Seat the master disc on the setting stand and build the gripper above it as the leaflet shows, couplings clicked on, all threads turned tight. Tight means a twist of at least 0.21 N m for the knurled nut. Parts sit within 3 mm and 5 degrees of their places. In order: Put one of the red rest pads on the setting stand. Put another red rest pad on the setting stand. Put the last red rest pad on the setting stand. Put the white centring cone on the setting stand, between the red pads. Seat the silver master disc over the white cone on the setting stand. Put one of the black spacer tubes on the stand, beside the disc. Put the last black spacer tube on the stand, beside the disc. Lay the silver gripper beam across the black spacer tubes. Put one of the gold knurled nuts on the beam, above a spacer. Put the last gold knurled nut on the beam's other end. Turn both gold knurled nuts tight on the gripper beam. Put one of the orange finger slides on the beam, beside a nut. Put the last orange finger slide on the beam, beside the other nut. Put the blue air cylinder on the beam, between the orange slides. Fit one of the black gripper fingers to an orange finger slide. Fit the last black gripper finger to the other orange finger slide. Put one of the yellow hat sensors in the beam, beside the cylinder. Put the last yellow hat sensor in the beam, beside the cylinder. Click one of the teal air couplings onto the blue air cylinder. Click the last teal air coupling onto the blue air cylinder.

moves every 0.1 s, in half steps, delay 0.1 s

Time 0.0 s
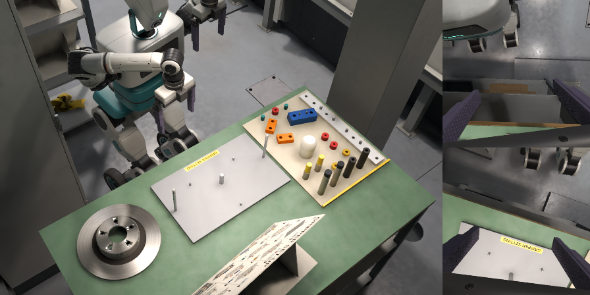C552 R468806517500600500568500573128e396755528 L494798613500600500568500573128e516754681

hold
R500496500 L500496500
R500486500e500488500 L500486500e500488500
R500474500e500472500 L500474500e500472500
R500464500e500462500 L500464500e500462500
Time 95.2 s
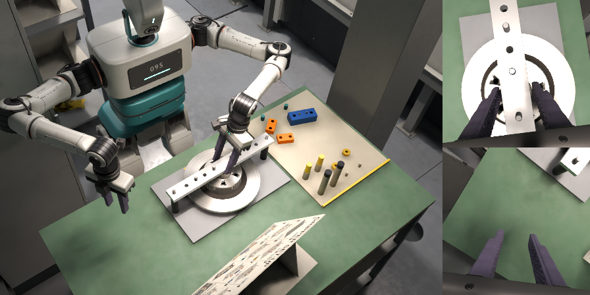C552 R431804430500600500590500457044e364744464 L508824483478596483440500580056e554770562

L500452500e496470498
L500452500
L508464500500498500500
L534474501498492502500
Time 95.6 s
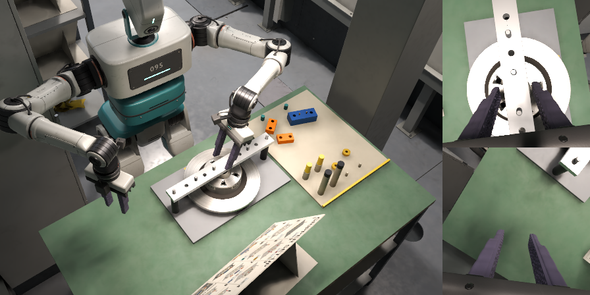C552 R431804430500600500590500457044e365744464 L508817483478596483440500580056e554765562

L564484505496486504500
L588494506496484504500
L600502506496484504486
L602508506496484502500
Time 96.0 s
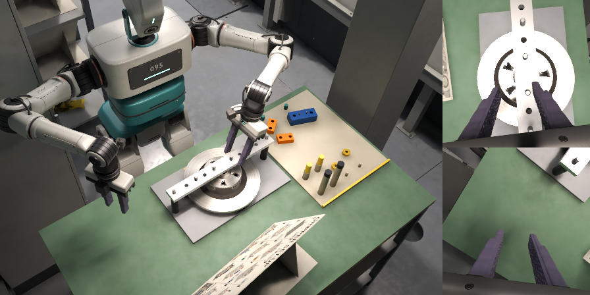C552 R431804430500600500590500457044e364744464 L520813484477595479433500574056e557765568

L604508508496484502500
L604508510496484502500
L605508512496482502500
L603508514496482502500
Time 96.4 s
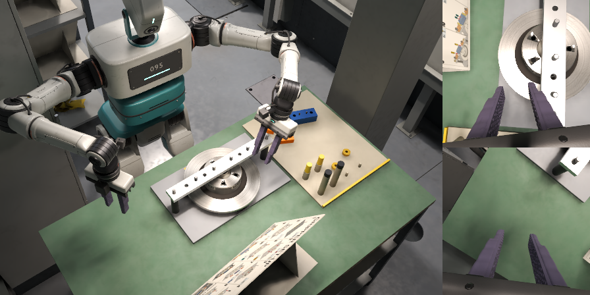C552 R431804430500600500590500457044e364744464 L543814485477594474424500565042e560768576

L603506516496484502500
L603508520496484502500
L601508524494482502500
L599508526494482502500
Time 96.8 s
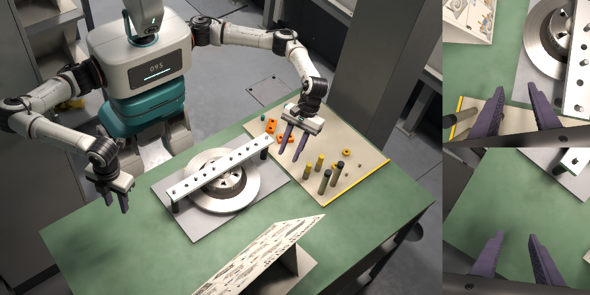C552 R431804430500600500590500457044e364744464 L569816489479592468416500554042e562771582

L593506526496484500500
L577506523496488500500
L561506519496490500500
L563510521498488500500
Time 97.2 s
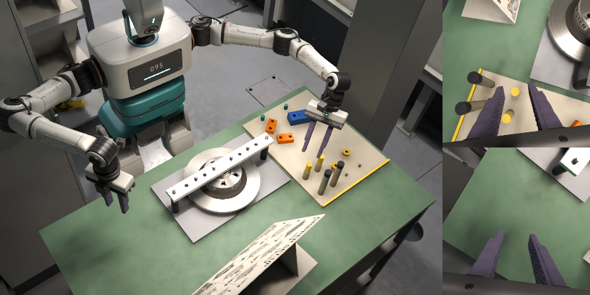C552 R431804430500600500590500457044e364744464 L586817494481591463411500545042e563771583

L573516525498486500500
L579530525494482500500
L581546527494478502500
L573566523494478502500
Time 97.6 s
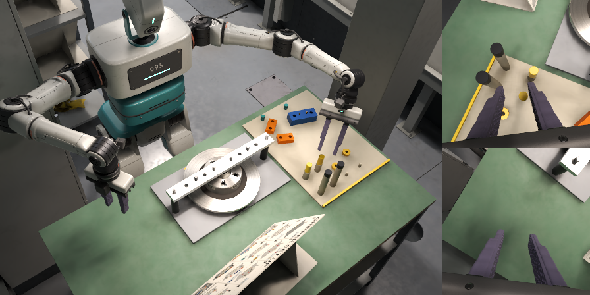C552 R431804430500600500590500457044e364744464 L601821499484589458407500536042e563773583

L555580516494480500500
L532578509494482498500
L516562503496486500500
L506534500498492500500
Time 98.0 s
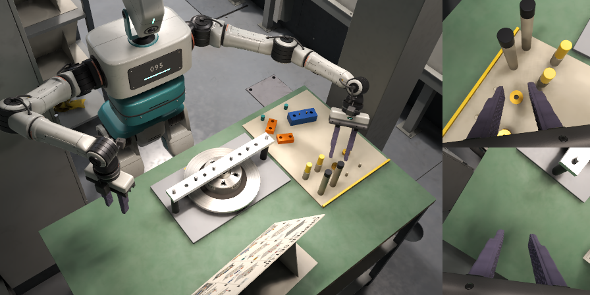C552 R431804430500600500590500457044e364744464 L613837503489587452402500521042e563780583

L500512498
hold
hold
L500520502
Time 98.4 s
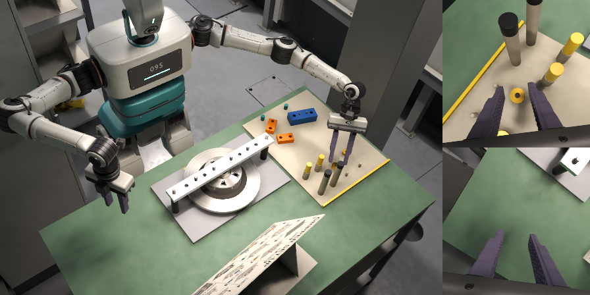C552 R431804430500600500590500457044e364744464 L614842503491587451402500518042e563782584

L500538502
L500540500
L500530498
hold
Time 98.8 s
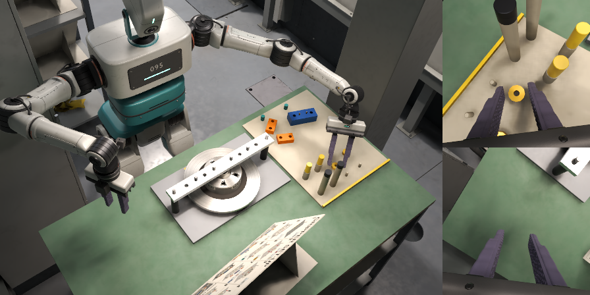C552 R431804430500600500590500457044e364744464 L614848503491587451402500518042e562785584

L500504500
hold
L500500502500500500460
L500500500500500500460
L500500500500500500460
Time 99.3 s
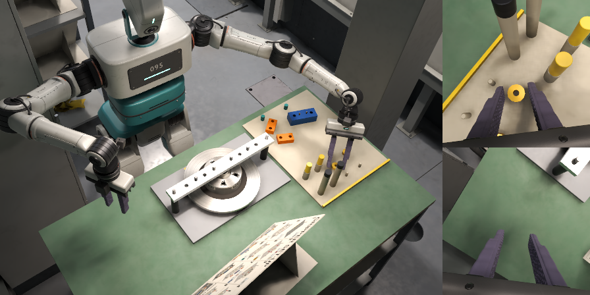C552 R431804430500600500590500457044e364744464 L614850503491587451402500518042e562786584

L500500500500500500460
hold
hold
L500490500
L500472500
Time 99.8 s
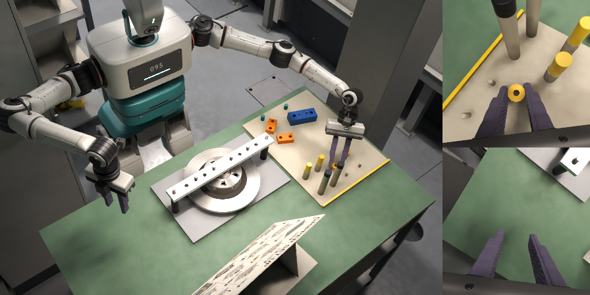C552 R431804430500600500590500457044e364744464 L614850503491587451402500518028e562786584

L494446498
L486422495e507460520
L474410489
L455408484
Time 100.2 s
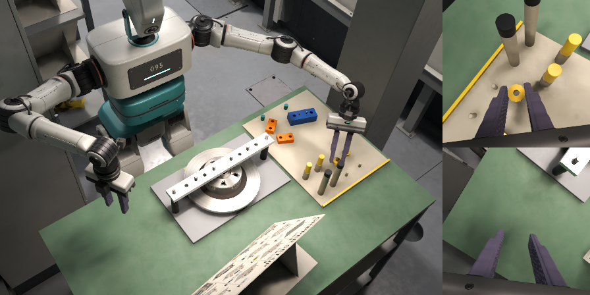C552 R431804430500600500590500457044e365744464 L613839502491587451402500518028e563781587

L437418479
L421430473
L409446468
L404462466
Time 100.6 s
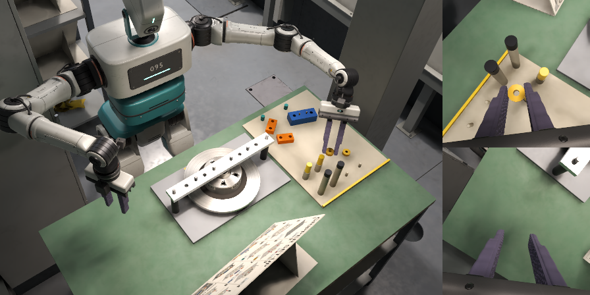C552 R431804430500600500590500457044e365744464 L599821498492587451402500518028e564774593

L398474464
L396482462
L396488462
L396492462
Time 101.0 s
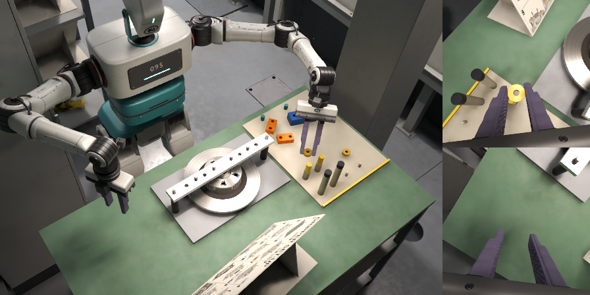C552 R431804430500600500590500457044e365744464 L578815490492587451402501517028e564772594

L394494462e497488476
L394494462
L396492462
L396494464
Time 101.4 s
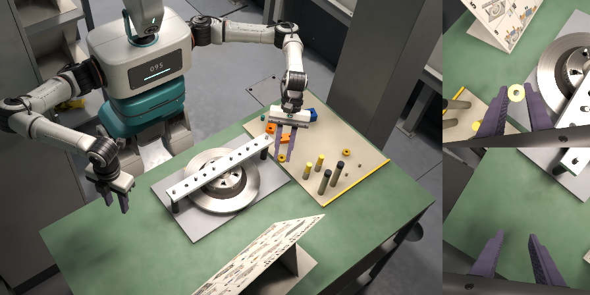C552 R431804430500600500590500457044e365744464 L552813481491587451402500518028e563769586

L396494464
L396492462
L394492462
L394494462e475480437
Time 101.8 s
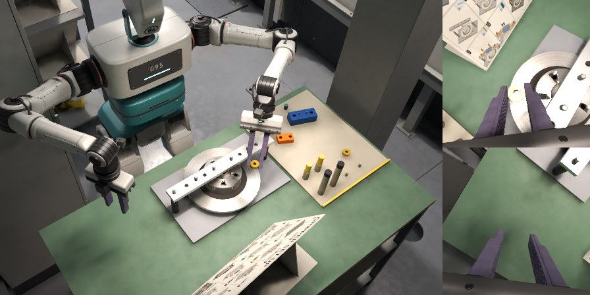C552 R431804430500600500590500457044e365744464 L532812474491587451402500518028e561768577

L396494462
L396492464
L396494464
L396494462
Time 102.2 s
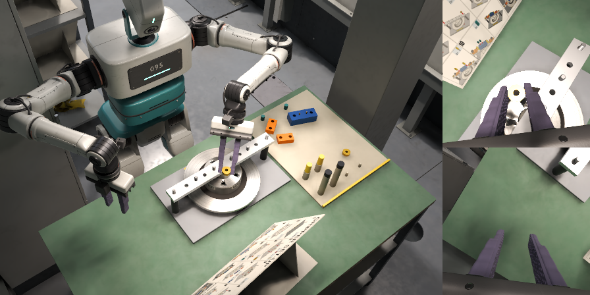C552 R431804430500600500590500457044e365744464 L508810466491587451402500518028e554764562

L396494462
L396492462
L400496464
L404502466
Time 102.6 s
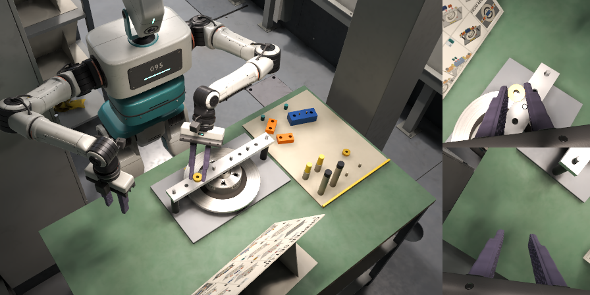C552 R431804430500600500590500457044e365744464 L486809458491587452402500518028e541760546

L427512475
L461520486
L486520497498502502500
hold
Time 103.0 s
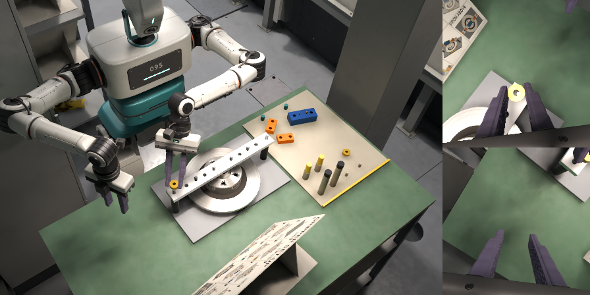C552 R431804430500600500590500457044e365744464 L470812453492587451402500518028e530760537

hold
L500500500
hold
L500502500
L500504500
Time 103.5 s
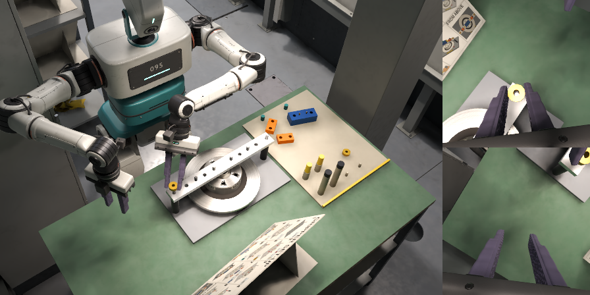C552 R431804430500600500590500457044e364744464 L469813453491587451402500518028e531761537

L500508500
L500512500
L502514500
L502516500e500498500
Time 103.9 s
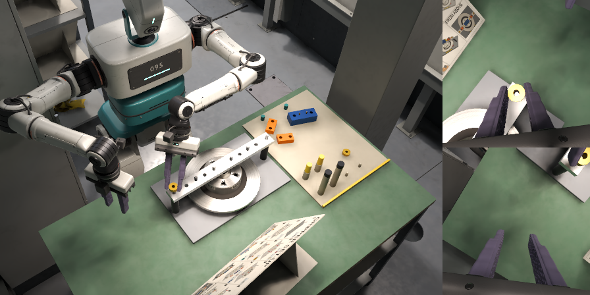C552 R431804430500600500590500457044e364744464 L469815453491587451402500518028e531762537

L500516500e500498500
L500514500e500506498
L500512500
hold
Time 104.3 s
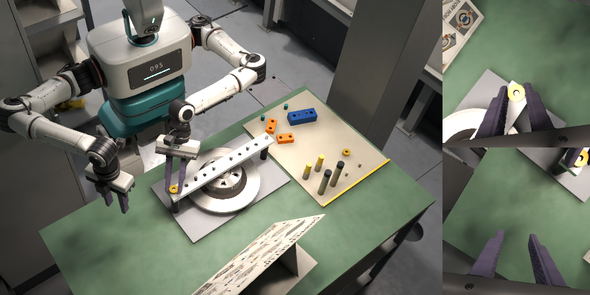C552 R431804430500600500590500457044e364744464 L470818453491587451402500518028e531763537

hold
L500506500500500498510
hold
hold
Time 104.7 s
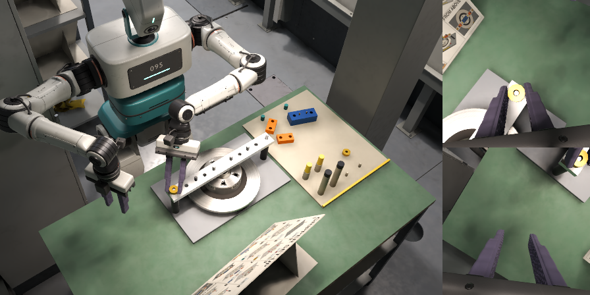C552 R431804430500600500590500457044e364744464 L470818453491586450402500518028e531763537

hold
L500496500500500500500
L500478500
L502462500
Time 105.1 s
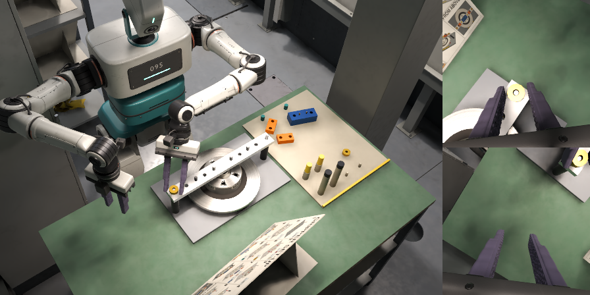C552 R431804430500600500590500457044e364744464 L470818453491587451402500518038e531763537

L514462505
L533472515500498500500
L561486525
L586500536502498500504
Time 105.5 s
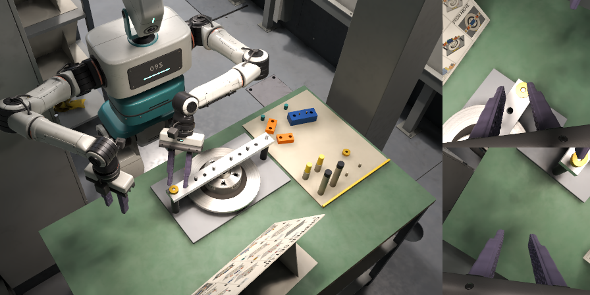C552 R431804430500600500590500457044e364744464 L475811455491586450402500518038e533760539

L598508544502496500500
L600512544
L602512544500498500500
L602512544500496500500
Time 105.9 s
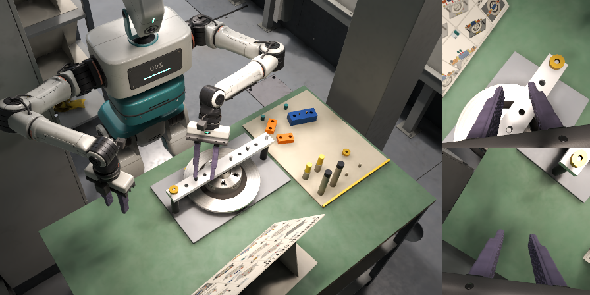C552 R431804430500600500590500457044e364744464 L496813464492586450401500516042e547762553

L600510544
L600510544502498500500e537510577
L600512544502496500500e531508577
L600512544
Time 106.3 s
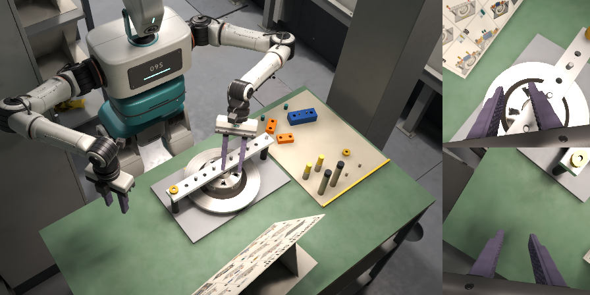C552 R431804430500600500590500457044e364744464 L518815474493586450401500513042e558766570

L600512544502498500500
L602510542500496500500
L600512542
L600512544502496498500
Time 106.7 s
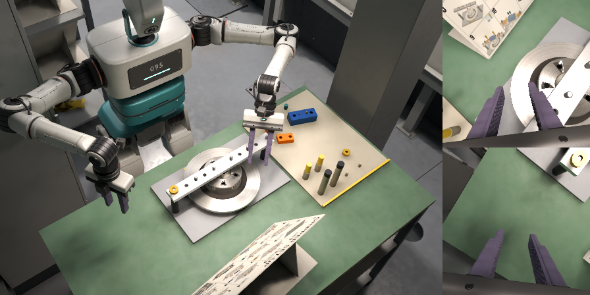C552 R431804430500600500590500457044e364744464 L541817483494586450401500511042e563769587

L600510544
L602512544500496500500
L602512544500496500500
L600512544e498500538
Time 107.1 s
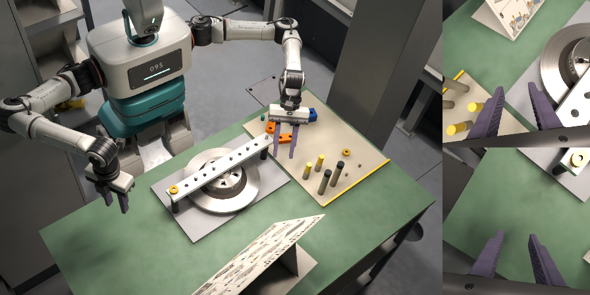C552 R431804430500600500590500457044e364744464 L563820492496586450400500509042e564772599

L600510544500496500500
L602508544
L602510544500496498500
L600512544
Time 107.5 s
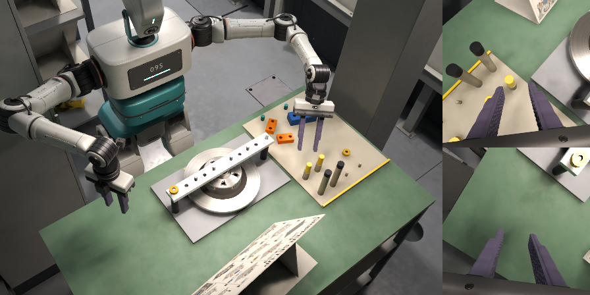C552 R431804430500600500590500457044e365744464 L585822502496586450400500507042e564773606

L600512542500496500500
L600512542502496500500
L600516544502496498500
L598522542500496498500
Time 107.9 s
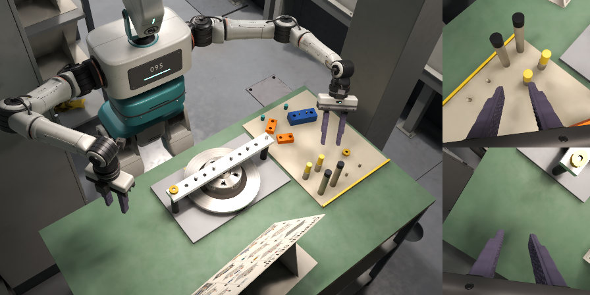C552 R431804430500600500590500457044e365744464 L607825511497587450400499504042e564775605

L588542536
L573564531500496498500
L549568520
L524560509502496498500
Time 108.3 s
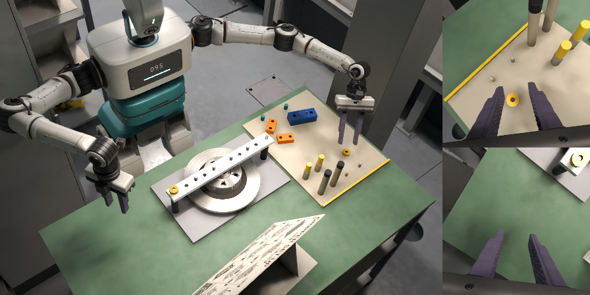C552 R431804430500600500590500457044e365744464 L625835519498586450400499502042e564778597

L508536502
hold
hold
L502500502
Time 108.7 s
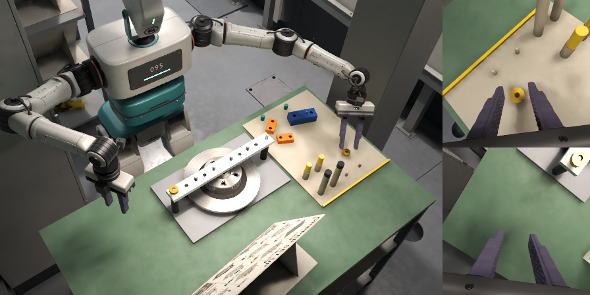C552 R431804430500600500590500457044e365744464 L626841519499587450400500501042e564781594

hold
hold
L500520498
L500538498
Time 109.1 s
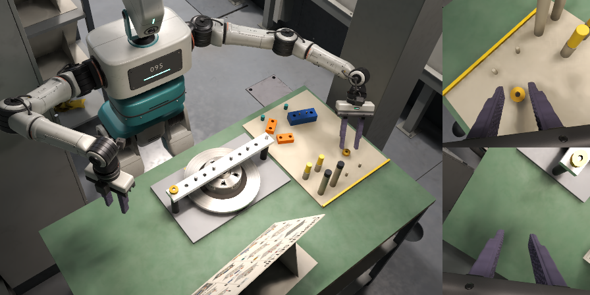C552 R431804430500600500590500457044e365744464 L627842519500587450400500501042e564781594

L500540500
L500530500
L500516500
hold
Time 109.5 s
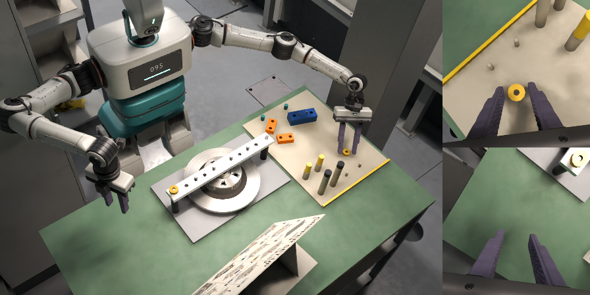C552 R431804430500600500590500457044e365744464 L627850519500587450400500501042e564784593

L500500500
L500500500500500500460
L500500500500500500460
L498500500500500500460
hold
L500500502500500500464
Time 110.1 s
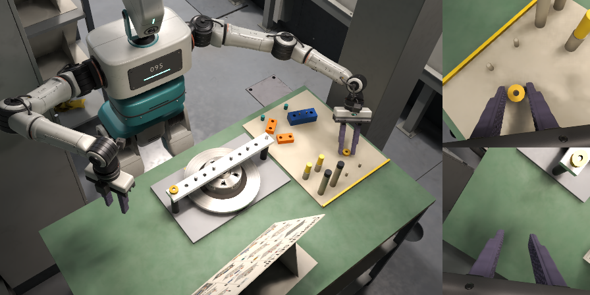C552 R431804430500600500590500457044e365744464 L627850519500587450400500501029e564785593

hold
L500498500
L500488500
L496476498
L476462495500502500500
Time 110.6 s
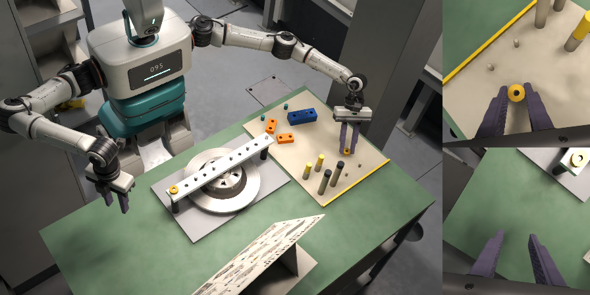C552 R431804430500600500590500457044e365744464 L626848519500587450400500501029e564784594

L450452494500504500500
L426452495500506500500e501474570
L412454492498506502500e495474570
L403456490498506502500
